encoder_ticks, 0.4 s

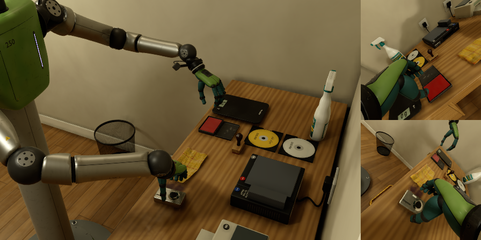R joints 59 22 -69 58 96 -64 -68, 606 -77 62, 0 0 -100, 0 100 0, 80, tips 15 -1 125, 21 94 125, 4 94 125, -13 95 122, -28 94 107. L joints 33 51 -32 77 76 -45 -18, 635 376 113, 14 -16 -98, -92 34 -18, 44, tips 15 -17 124, 21 -76 125, 4 -76 126, -13 -77 121, -28 -79 109. Camera 913 -885 933, -25 78 -58, 96 30 -2
2719,2301,1261,2705,3139,1319,1271,80,15,-1,125,21,94,125,4,94,125,-13,95,122,-28,94,107,2420,2624,1686,2924,2908,1540,1842,44,15,-17,124,21,-76,125,4,-76,126,-13,-77,121,-28,-79,109

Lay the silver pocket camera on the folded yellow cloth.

2711,2296,1261,2695,3137,1324,1265,76,15,2,125,21,91,125,4,90,125,-13,93,122,-28,90,109,2420,2624,1686,2924,2908,1540,1842,45,15,-17,125,21,-76,125,4,-77,126,-12,-77,121,-27,-79,109
